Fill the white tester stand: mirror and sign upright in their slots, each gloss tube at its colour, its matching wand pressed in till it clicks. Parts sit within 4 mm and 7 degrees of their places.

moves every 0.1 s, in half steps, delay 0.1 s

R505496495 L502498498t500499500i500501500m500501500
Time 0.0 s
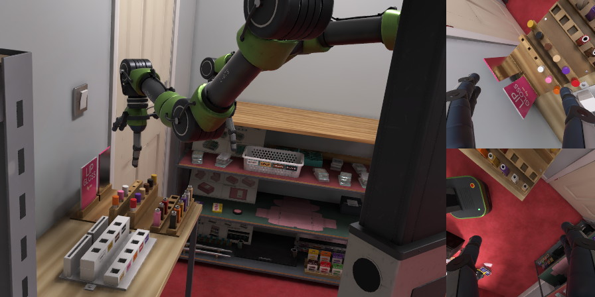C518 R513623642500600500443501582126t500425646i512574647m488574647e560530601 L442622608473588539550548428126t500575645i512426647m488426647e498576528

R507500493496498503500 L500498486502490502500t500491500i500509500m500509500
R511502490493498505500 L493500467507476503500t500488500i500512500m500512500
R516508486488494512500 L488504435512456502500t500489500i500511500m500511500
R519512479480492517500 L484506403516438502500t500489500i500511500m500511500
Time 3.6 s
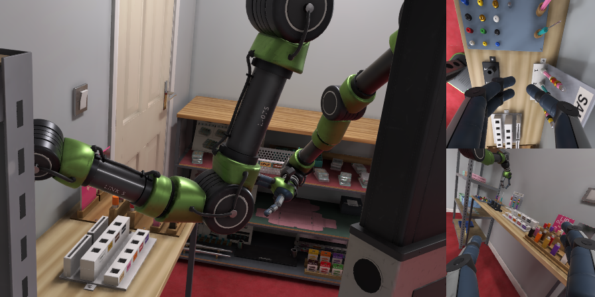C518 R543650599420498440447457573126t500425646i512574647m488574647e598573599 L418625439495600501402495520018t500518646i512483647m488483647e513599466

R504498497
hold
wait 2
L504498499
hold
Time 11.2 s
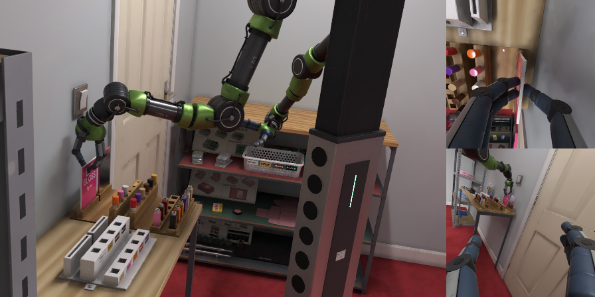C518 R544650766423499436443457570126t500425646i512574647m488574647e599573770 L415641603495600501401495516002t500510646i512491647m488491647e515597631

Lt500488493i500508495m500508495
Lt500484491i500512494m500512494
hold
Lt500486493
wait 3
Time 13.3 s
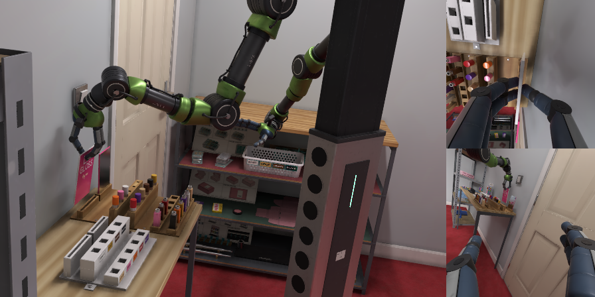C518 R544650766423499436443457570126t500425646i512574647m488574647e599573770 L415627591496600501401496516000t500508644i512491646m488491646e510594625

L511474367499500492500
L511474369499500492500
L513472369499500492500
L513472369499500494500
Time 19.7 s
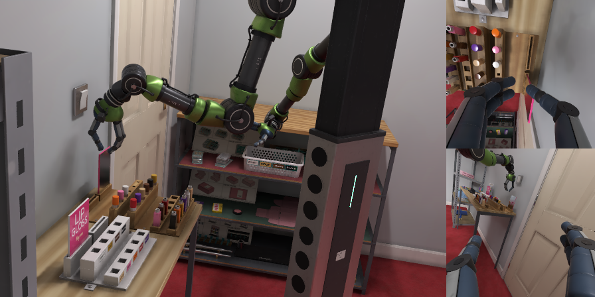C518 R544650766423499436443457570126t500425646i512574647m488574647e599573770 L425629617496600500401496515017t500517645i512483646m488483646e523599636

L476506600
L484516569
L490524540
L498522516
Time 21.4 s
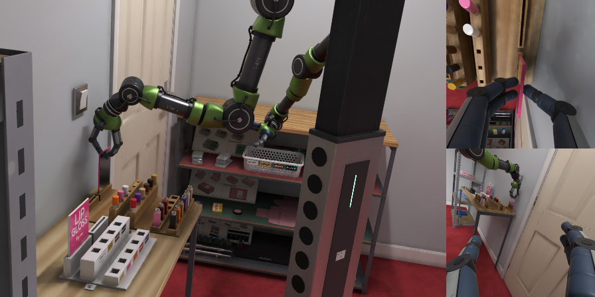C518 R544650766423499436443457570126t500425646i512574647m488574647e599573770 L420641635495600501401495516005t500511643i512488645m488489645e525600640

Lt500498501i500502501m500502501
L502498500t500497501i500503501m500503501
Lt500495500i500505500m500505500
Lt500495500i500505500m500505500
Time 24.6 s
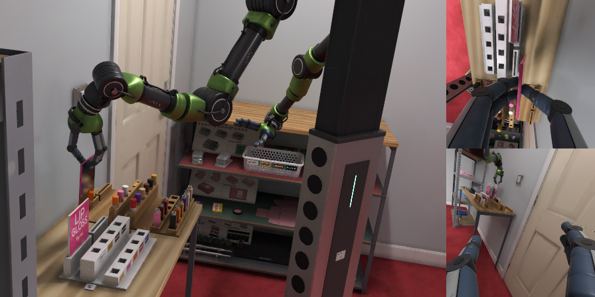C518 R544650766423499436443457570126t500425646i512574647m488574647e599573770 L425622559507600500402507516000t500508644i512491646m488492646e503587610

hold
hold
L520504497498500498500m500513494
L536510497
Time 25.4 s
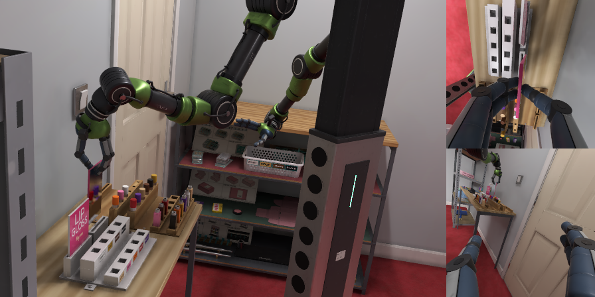C518 R544650766423499436443457570126t500425646i512574647m488574647e599573770 L432625558508600498402508516000t500508644i512491646m488492646e507590611

L506516499
L502518500
L502512500
Lt500488495i500513494
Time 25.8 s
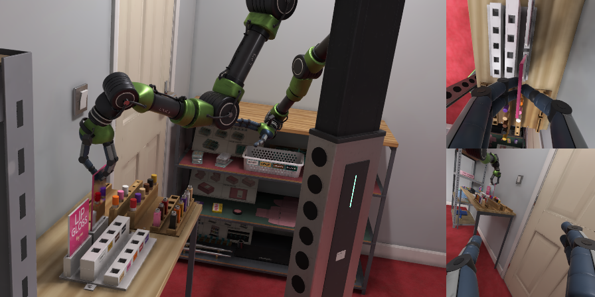C518 R544650766423499436443457570126t500425646i512574647m488574647e599573770 L433628557509600498402509516000t500508644i512491646m488492646e509590612

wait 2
L502508500
L502504500
L502490502
L500474502
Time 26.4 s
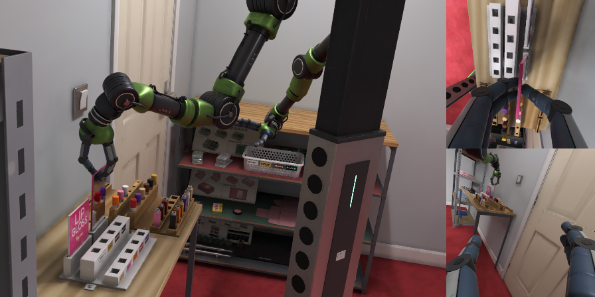C518 R544650766423499436443457570126t500425646i512574647m488574647e599573770 L433628557509600497402509516000t500508644i512491646m488492646e509590612

L484466502
L468466505
L461478508
L463490507
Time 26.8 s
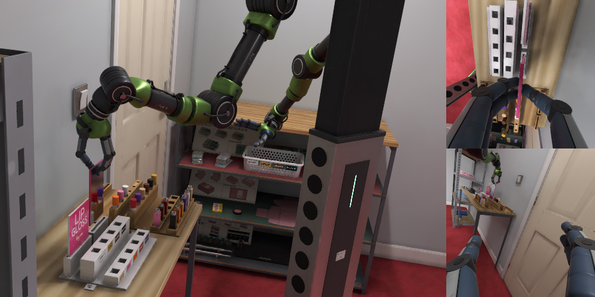C518 R544650766423499436443457570126t500425646i512574647m488574647e599573770 L431624558509600498402509516000t500508645i512492646m488492646e506589611

L474496504
hold
hold
hold
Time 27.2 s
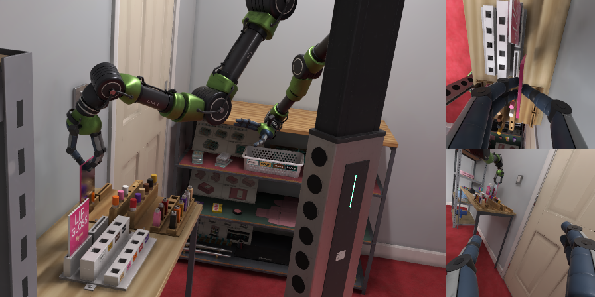C518 R544650766423499436443457570126t500425646i512574647m488574647e599573770 L425623559509600498402510516000t500508645i512492646m488492646e503587610

hold
hold
L520504497500502502500
L538508494
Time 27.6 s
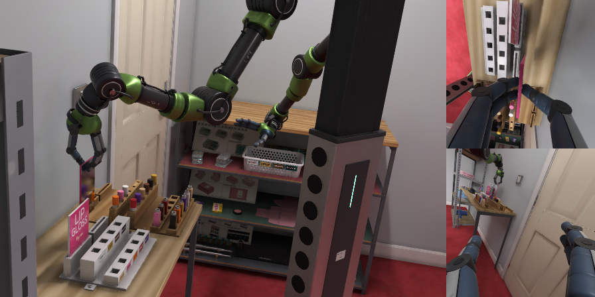C518 R544650766423499436443457570126t500425646i512574647m488574647e599573770 L425623559509600498402509516000t500508645i512492646m488492646e503587610

L549512493
L547510493500500502500
L533512493500500502500
L518514497
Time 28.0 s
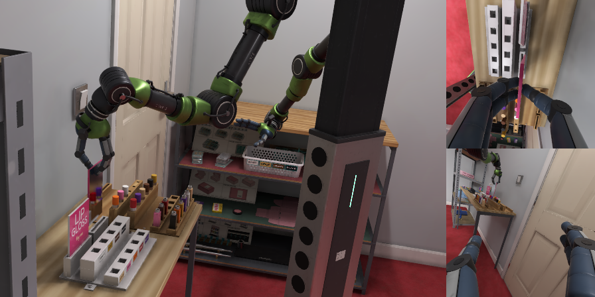C518 R544650766423499436443457570126t500425646i512574647m488574647e599573770 L432625558508600498402508517000t500508645i512492646m488492646e508590611

L506516499
L502518500
L502514500
hold
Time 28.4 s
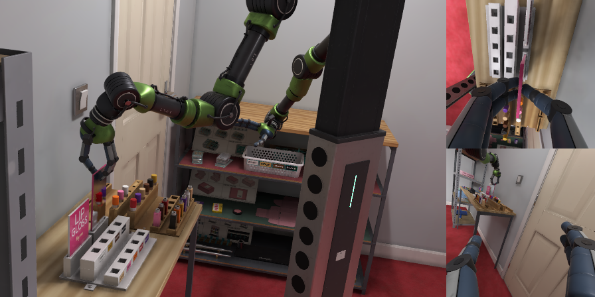C518 R544650766423499436443457570126t500425646i512574647m488574647e599573770 L434628557508600498402508517000t500508645i512492646m488492646e509590612

hold
hold
L504512499
L504528499
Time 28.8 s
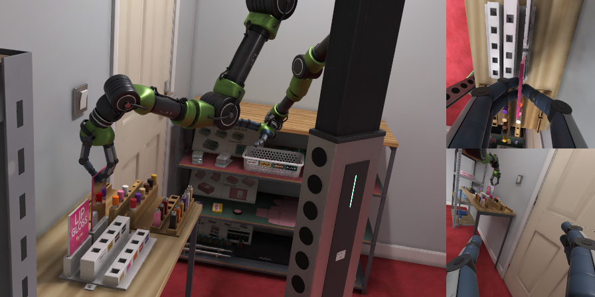C518 R544650766423499436443457570126t500425646i512574647m488574647e599573770 L434629557508600498402508517000t500508645i512492646m488492646e509591612

L504542499
L502544500
L502542500
L504536501t500491496i500510496m500510496
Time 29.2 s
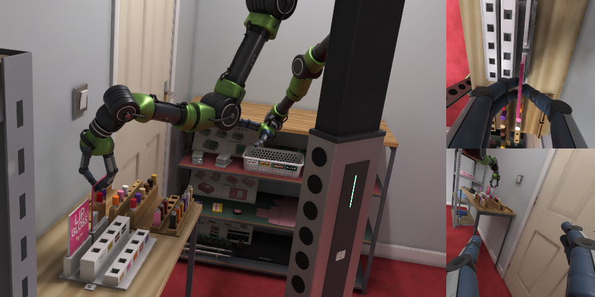C518 R544650766423499436443457570126t500425646i512574647m488574647e599573770 L434637557508600498402508517000t500508645i512492646m488492646e510591613

L504522499t500497499i500503499m500503499
Lt500501500i500499500m500499500
Lt500502500i500498500m500498500
Lt500503500i500497500m500497500
Lt500504500i500496500m500496500
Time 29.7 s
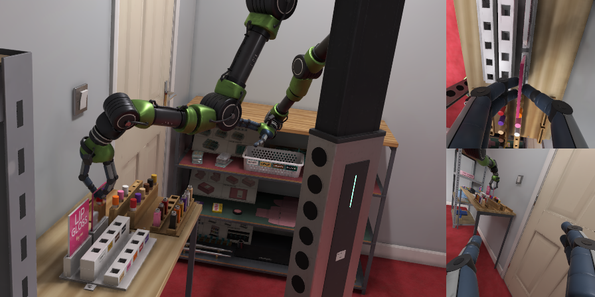C518 R544650766423499436443457570126t500425646i512574647m488574647e599573770 L434641557508600498402508517003t500510645i512490647m488490647e511591613

Lt500507500i500494500m500494500
hold
hold
Lt500502501m500498500
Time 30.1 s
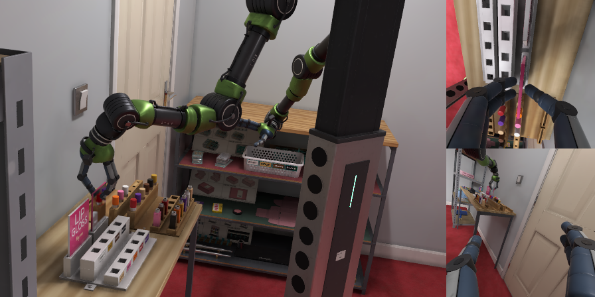C518 R544650766423499436443457570126t500425646i512574647m488574647e599573770 L434641557508600498402508517014t500516645i512485646m488485647e511592613

L502494500
L502476500
L503456504
L509448517500502502500
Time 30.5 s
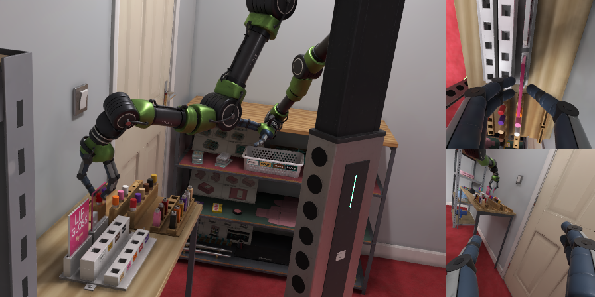C518 R544650766423499436443457570126t500425646i512574647m488574647e599573770 L434640557508600498402508517018t500518646i512483647m488483647e511591613

L514454540500506502500
L523472571502514502500
L530490597502522500500t500504500i500496500m500496500
L535504612502530502500t500505500i500494500m500494500
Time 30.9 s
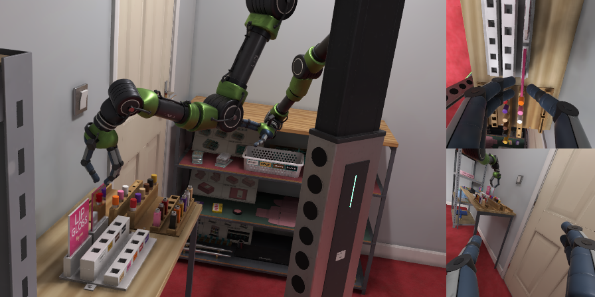C518 R544650766423499436443457570126t500425646i512574647m488574647e599573770 L435632564506600498402507520018t500518646i512483647m488483647e513593617

L536510618502534502500m500495500
L536512618505538503500
L535512616505540503500
L535512614505542503500
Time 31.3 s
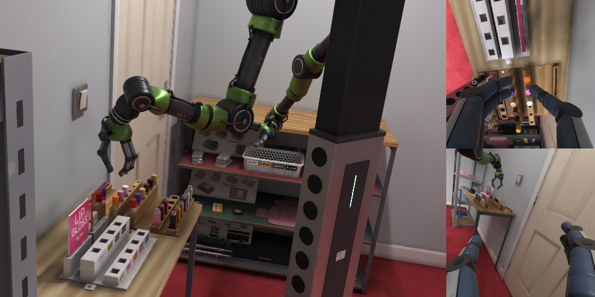C518 R544650766423499436443457570126t500425646i512574647m488574647e599573770 L441633585505600497408505540028t500523646i512478647m488478647e523598628

L535512614504542501500
L535512614504542501500
L535514616505542503500
L535514616505538503500
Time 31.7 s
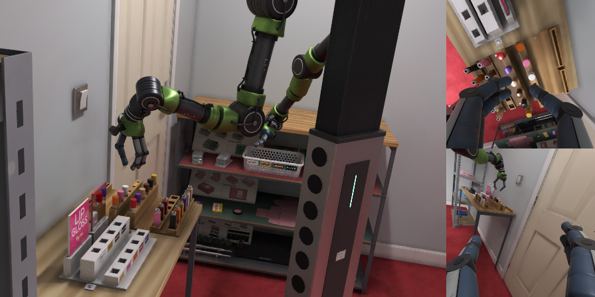C518 R544650766423499436443457570126t500425646i512574647m488574647e599573770 L447636606502600498422503562028t500523646i512477647m488478647e532601637

L535516616505536503500
L534522610504530501500
L531530601502524502500
L522538569502514502500
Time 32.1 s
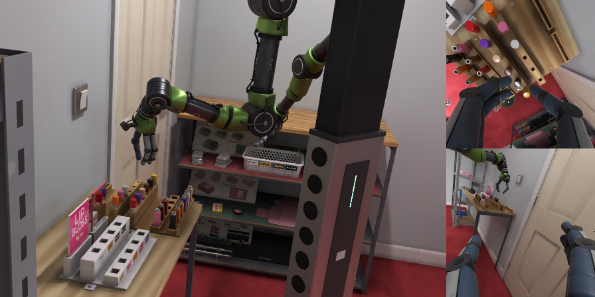C518 R544650766423499436443457570126t500425646i512574647m488574647e599573770 L453639627500600499438501579028t500523646i512477647m488478647e543601642

L514540538
L506532513
hold
hold
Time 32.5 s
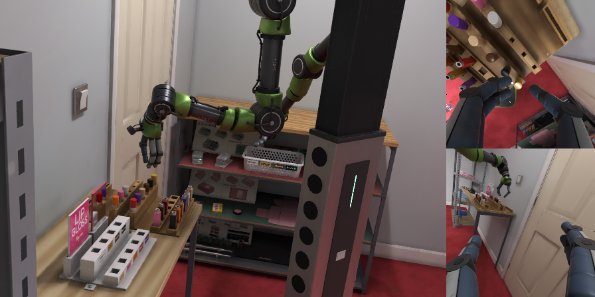C518 R544650766423498436443457570126t500425646i512574647m488574647e599573770 L456645637500600500443500582028t500523646i512477647m488478647e549601644

L502500498
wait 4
L500500498
hold
hold
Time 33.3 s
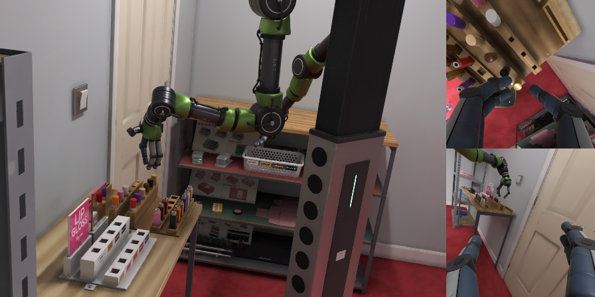C518 R544650766423499436443457570126t500425646i512574647m488574647e599573770 L456646637500600500443500582028t500523646i512477647m488478647e549601644

L502500498
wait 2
B496500500
B485500500
L504498497 B469501500
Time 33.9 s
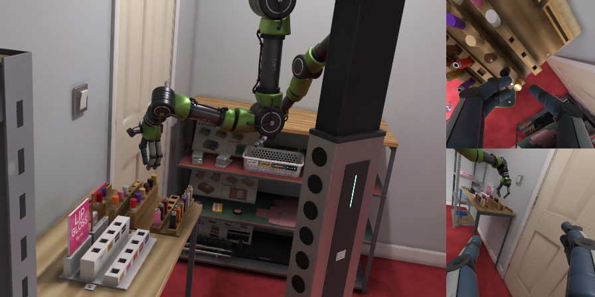C518 R544651766423499436443457570126t500425646i512574647m488574647e599573769 L456647636500600500443500582028t500523646i512477647m488478647e549601643

B455501500
B447501499
B446501499
B451501500
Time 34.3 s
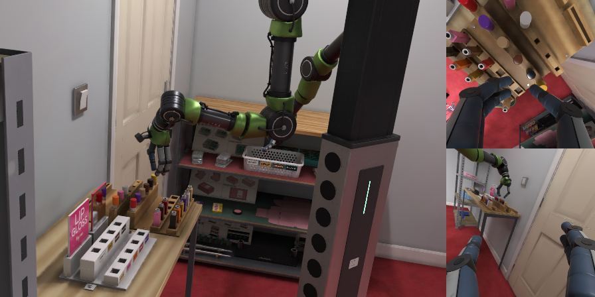C518 R554651753423498436443457570126t500425646i512574647m488574647e610572756 L466646622500600500443500582028t500523646i512477647m488478647e560601630

B461501500
B476501500
B490501500
B489505500
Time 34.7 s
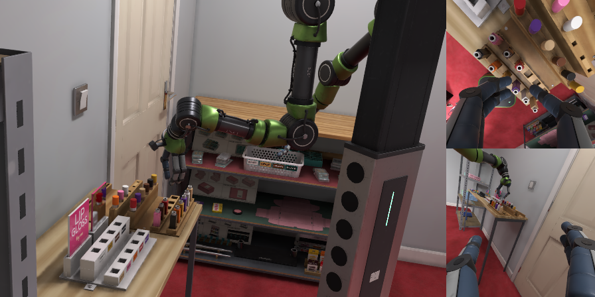C518 R566649737423499437443457570126t500425646i512574647m488574647e620573741 L478646607499600501443499582028t500523646i512477647m488478647e570601615

B476512500
B463517500
B456520500
B456520501
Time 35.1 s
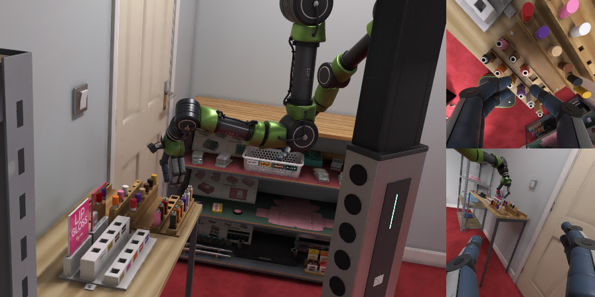C518 R566652731423498436443458571126t500425646i512574647m488574647e622573732 L478647601500600499443501582028t500523646i512477647m488478647e572601605

B465516501
B481508500
hold
hold
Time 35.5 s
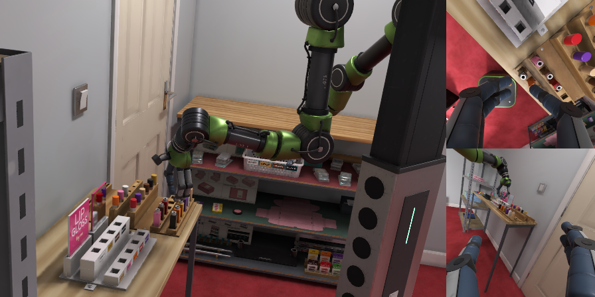C518 R572649709423499436443456570126t500425646i512574647m488574647e626573715 L484646579499600502443498582028t500523646i512477647m488478647e576601589

hold
hold
hold
hold
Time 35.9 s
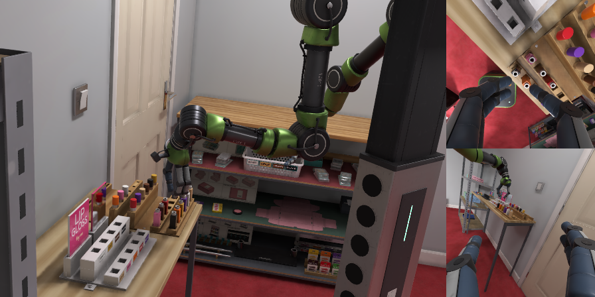C518 R570651714423498436443458570126t500425646i512574647m488574647e626573716 L482647585500600499443500582028t500523646i512477647m488478647e576601590

hold
hold
hold
hold
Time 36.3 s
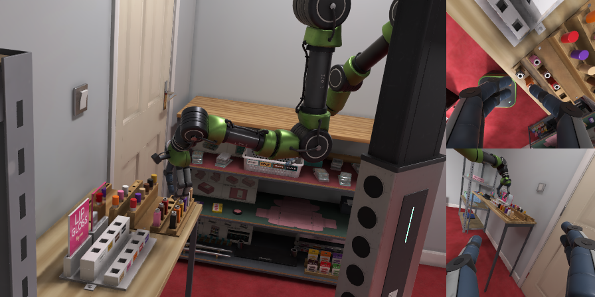C518 R571650712423499436443457570126t500425646i512574647m488574647e626573716 L483646582500600501443499582028t500523646i512477647m488478647e576601590

hold
hold
L500518502
L497538507
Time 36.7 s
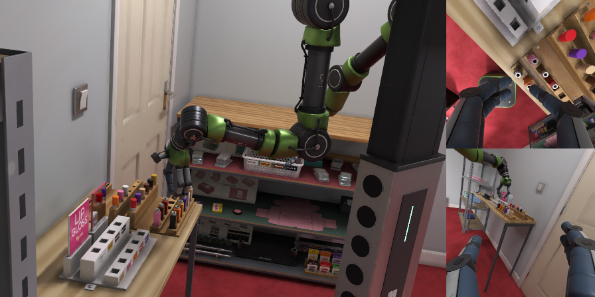C518 R571650713423498436443457570126t500425646i512574647m488574647e626573716 L483646583500600500443500582028t500523646i512477647m488478647e576601590

L499550508
L499552504
L502550502
L502546500t500499500
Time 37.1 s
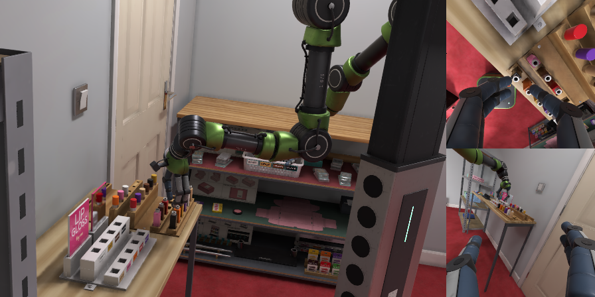C518 R571650712423499436443457570126t500425646i512574647m488574647e626573716 L482654584500600500443500582028t500523646i512477647m488478647e576601590

L504542497t500495498i500503499m500503499
L502536498t500498500i500502500m500502500
L502524498t500497499m500503499
Lt500495499i500504499m500504499
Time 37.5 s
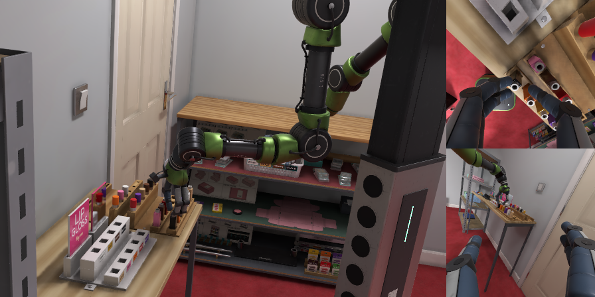C518 R571650712423499436443457570126t500425646i512574647m488574647e626573716 L482662584500600500443500582024t500520645i512479646m488479646e576601590

Lt500501500i500501500m500500501
L502500500t500498501i500503501m500502501
Lt500497501i500503501m500503501
Li500504501m500505500
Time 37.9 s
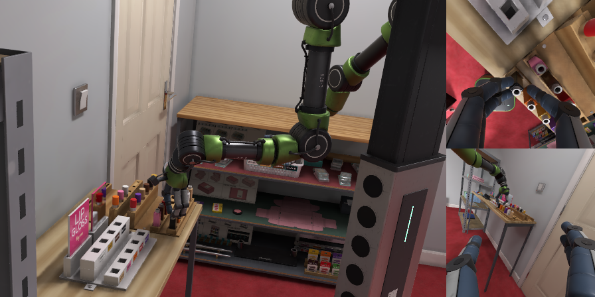C518 R571650712423499436443457570126t500425646i512574647m488574647e626573716 L482664584500600500443500582021t500519645i512481646m488481647e576601590

Lt500495500i500506500m500506500
Lt500499500i500506500m500506500
Lt500496499i500504499m500503499
Lt500490496i500507497m500507497
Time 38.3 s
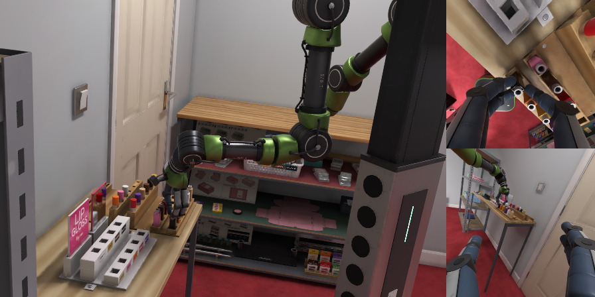C518 R571650712423499436443457570126t500425646i512574647m488574647e626573716 L482664584500600500443500582014t500516646i512484648m488485647e576601590

Lt500484493i500511495m500510495
L500496498t500483492i500512495m500511495
L500476498i500513495m500512495
L495452495
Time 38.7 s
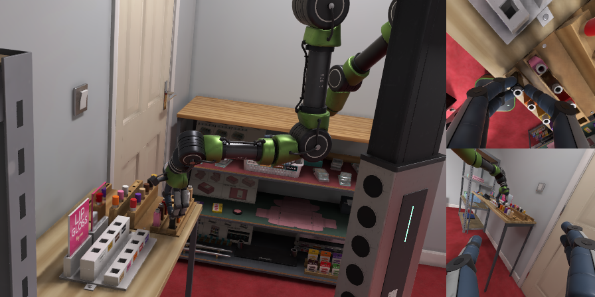C518 R571650712423499436443457570126t500425646i512574647m488574647e626573716 L482664584500600500443500582011t500514645i512485647m488486647e576601590

L473436480m500513495
L446434461500500502500t500485494i500514494
L419442443501500504500
L405452431501500504500
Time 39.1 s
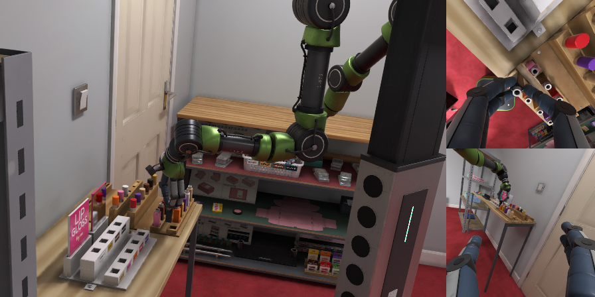C518 R571650713423498436443457570126t500425646i512574647m488574647e626573716 L478654581499600500443499582011t500513644i512485647m488486646e572601589

L398456426501500504500
L398458426501500504500
L403466431501500504500
L414480438501500504500
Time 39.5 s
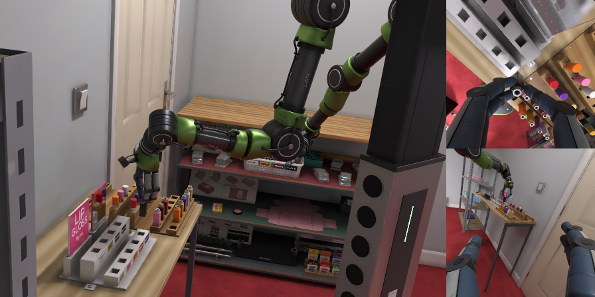C518 R571650712423499436443457570126t500425646i512574647m488574647e626573716 L460646569497600501443498582011t500513645i512485647m488486646e553600582

L441502456
L468522474
L488524490
L497514496
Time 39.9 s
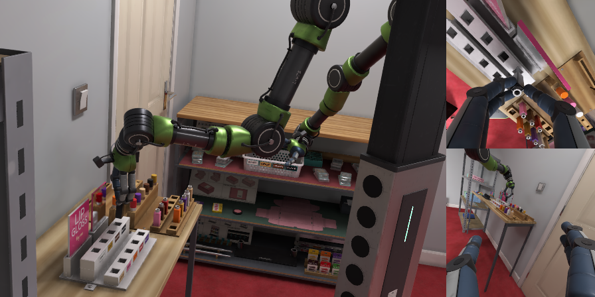C518 R571650712423499436443457570126t500425646i512574647m488574647e626573716 L447646560496600502443496582011t500513645i512485647m488486646e540596576

hold
hold
L504498499500500502500
hold
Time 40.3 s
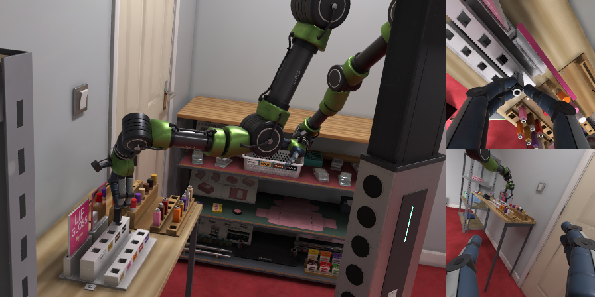C518 R571650712423499436443457570126t500425646i512574647m488574647e626573716 L446648560495600501443496582011t500513645i512485647m488486646e539596576

hold
hold
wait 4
L504498499502500500500
L504500497506500499500
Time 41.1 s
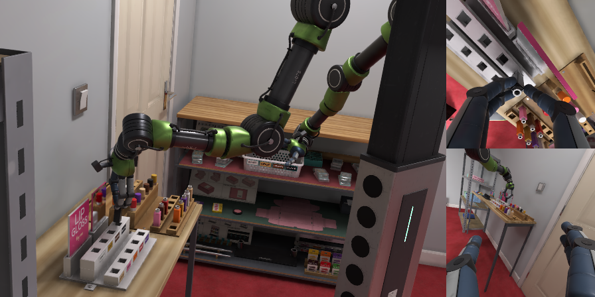C518 R571650712423499436443457570126t500425646i512574647m488574647e626573716 L447648560495600501443496582011t500513645i512485647m488486646e540596576

L504502497506500499500
L502506498
L504510499502500500500
L504512499
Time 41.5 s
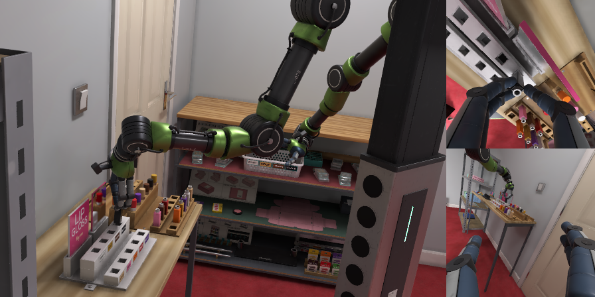C518 R571650712423499436443457570126t500425646i512574647m488574647e626573716 L447649560495600504443494582011t500513645i512485647m488486646e539596576

L502512500
L502512500
L502512500
L504512499
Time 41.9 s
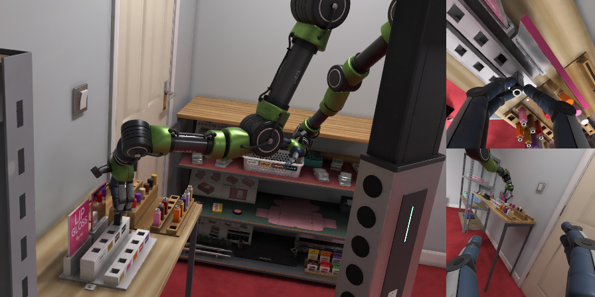C518 R571650712423499436443457570126t500425646i512574647m488574647e626573716 L447651560495600505443494582011t500513645i512485647m488486646e539596575

L502512500t500486495i500515494
L502510500
L502510500
L502512500
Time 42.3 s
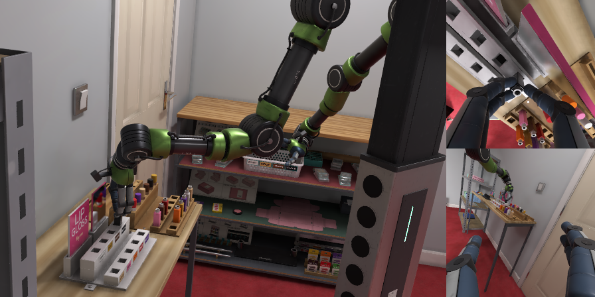C518 R571650712423499436443457570126t500425646i512574647m488574647e626573716 L447654560496600505443494582011t500514645i512485647m488486646e539596575

L502510500
hold
hold
hold
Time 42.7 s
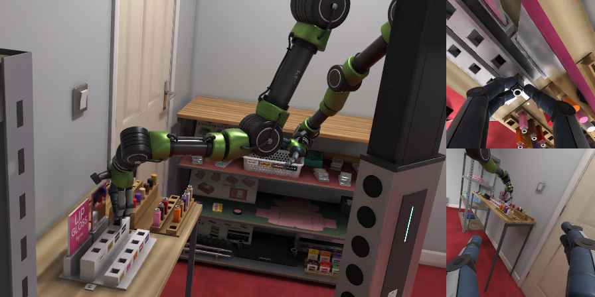C518 R571650712423499436443457570126t500425646i512574647m488574647e626573716 L447655560495600505443494582011t500514645i512485647m488486646e539596575

Lt500493497i500507497m500506498
Lt500499500i500501500m500501500
Lt500502500i500498500m500498500
Lt500503500i500497500m500497500
Lt500504500i500496500m500496500
Lt500507500i500493500m500493500
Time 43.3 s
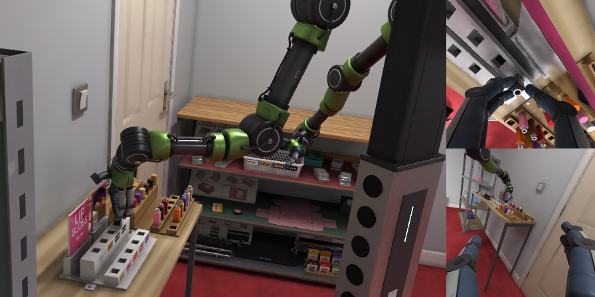C518 R571650712423499436443457570126t500425646i512574647m488574647e626573716 L447656560495600505443494582016t500516645i512483647m488484647e539596575

hold
Li500497500
Lt500502500
hold
L504488497
